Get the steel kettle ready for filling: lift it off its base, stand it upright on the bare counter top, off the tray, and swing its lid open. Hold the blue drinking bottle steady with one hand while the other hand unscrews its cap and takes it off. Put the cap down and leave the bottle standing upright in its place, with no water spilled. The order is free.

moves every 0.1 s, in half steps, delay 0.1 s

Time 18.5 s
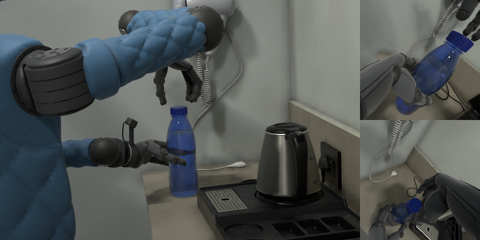C512 R497565625500600500593500535055t517511624i527582625m506583625r484583621e514519548 L496605624593537508508500400068t517496624i527411625m506411624r484414621e383593624

hold
R500498498 Lt502473498i499515500m500508500r500504500
R503500497 Lt500492500i500504500m500502500r500501500
R502504498 L500496500t500501500i500499500m500499500r500499500
R500506498 L502496500t500501500i500499500m500499500r500498500
R498510498 L506496499t500501500i500498500m500498500r500498500
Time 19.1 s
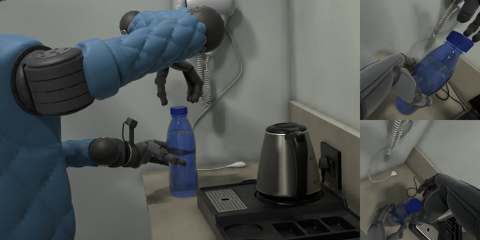C512 R498566625500600500593500535055t517511624i527582625m506583625r484583621e514520548 L496605624592537508509500400072t517499624i528410625m506410625r484413621e384593624

R498512498 L510496500t500501500i500498500m500497500r500497500
R498512498 L510496500t500502500i500497500m500496500r500497500
R497510497 L506498499r500497500
L502498498
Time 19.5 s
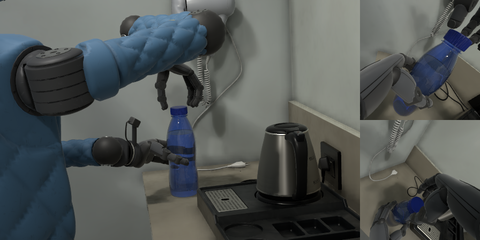C512 R498569625500600500593500536055t517511624i527582625m506583625r484583621e514522548 L499605625592537508508500400078t516501624i528407625m506406625r484410621e385593624

R500500498 Li500498500r500496500
hold
hold
R498502498 Lt501498500i500503500m500503500r500504500
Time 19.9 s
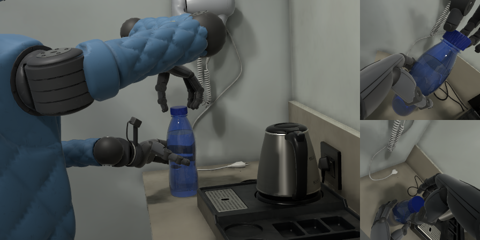C512 R498570625500600500593500536055t517511624i527582625m506583625r484583621e514522548 L499605624592537508508500400080t516501624i528405625m506405625r483406621e386593623

R498506498 Lt501496500i500505500m500505500r500505500
R498506498 Lt500496500m500505500r500505500
R498502498 Lt500496500i500505500m500505500r500505500
Lt500501500i500505500m500501500r500501500
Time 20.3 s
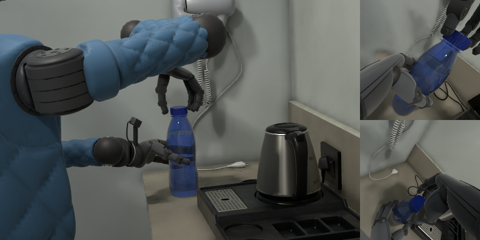C512 R498571625500600500593500535055t517511624i527582625m506583625r484583621e515523548 L499605624592537508508500400072t517499624i527410625m506410625r484410621e385593623

R498498498 Lt500499500i500501500
Lt500485500i500506500m500503499r500502500
Lt501470498i499514500m500508499r500504500
Lt502460495i498521499m500511499r500506500
Lm500512499
Rt500505500i500495500m500495500r500495500 Lt503461494i498522498m500513499r500507500
hold
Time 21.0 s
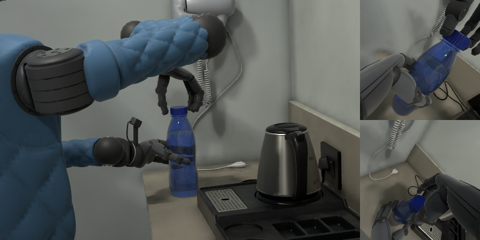C512 R498571625500600500593500535055t517511624i527582625m506582625r484583621e515523548 L499605624592537508508500400068t517496624i527413625m506411624r484411621e386593623

Ri500495500m500495500r500495500
Rt500504500i499495500m500494500r500495500
Rt500504500i499495500m500494500r500495500
Rt500504500i499494500m500494500r500494500
